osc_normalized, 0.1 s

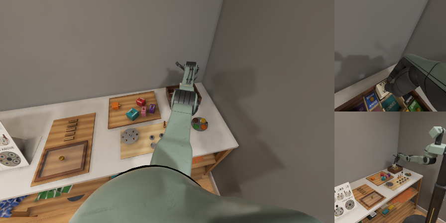R 833 -429 126, 26 22 -94, 47 -88 -8, 0, tips 19 43 148, 22 69 150, 8 53 79, -13 45 75. Base. Head -19 52. Camera 102 -26 785, 59 -20 -78, -33 -95 0

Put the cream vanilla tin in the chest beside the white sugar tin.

[0.003, 0.005, -0.054, -0.014, -0.004, -0.011, 1.00, 0.000, 0.000, 0.000, 0.000, 0.000, 0.000, 0.000, 0.000, 0.000, 0.000, 0.000, 0.000, 0.000, 0.000, 0.000, 0.000, 0.000]
